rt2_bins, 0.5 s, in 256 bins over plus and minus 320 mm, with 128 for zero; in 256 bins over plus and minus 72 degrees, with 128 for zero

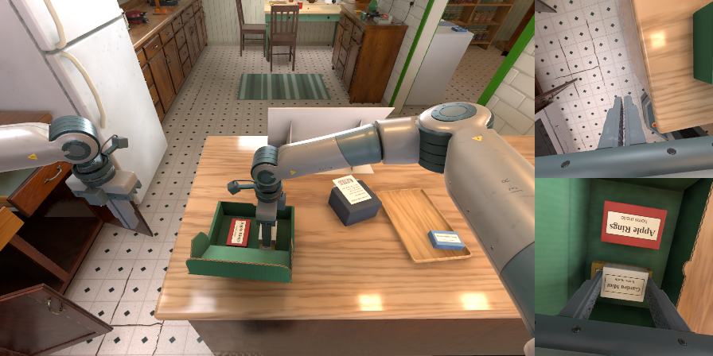R 541 32 44, 0 0 -100, 100 -2 0, 69. L 480 383 142, 0 0 -100, -3 -100 0, 4. Base. Camera 138 8 662, 71 5 -70, 7 -100 0

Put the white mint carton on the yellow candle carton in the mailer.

0 128 128 128 128 128 128 88 128 128 128 128 128 128 241 128 128 128
